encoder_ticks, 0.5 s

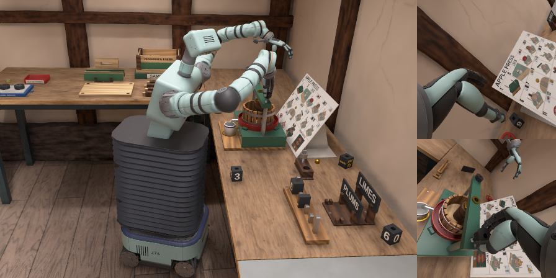R joints 119 62 -64 101 140 -81 18, 494 -33 1058, 1 0 -100, 24 97 0, 29, tips 13 17 105, 17 58 105, 3 59 105. L joints 62 115 -18 108 123 -60 32, 538 360 1111, 33 -9 -94, -91 24 -34, 71, tips 13 3 105, 18 -81 105, 3 -81 105. Torso joints 123. Base. Camera 561 -1702 1689, -17 87 -47, 98 21 3
3396,2750,1315,3199,3635,1121,2253,29,13,17,105,17,58,105,3,59,105,2753,3351,1838,3274,3446,1363,2412,71,13,3,105,18,-81,105,3,-81,105,123,0,0,2048

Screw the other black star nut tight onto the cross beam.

3366,2756,1318,3224,3610,1152,2246,13,14,33,101,17,49,103,4,54,104,2753,3348,1840,3273,3444,1360,2413,72,13,3,104,18,-81,105,3,-81,105,123,0,0,2048
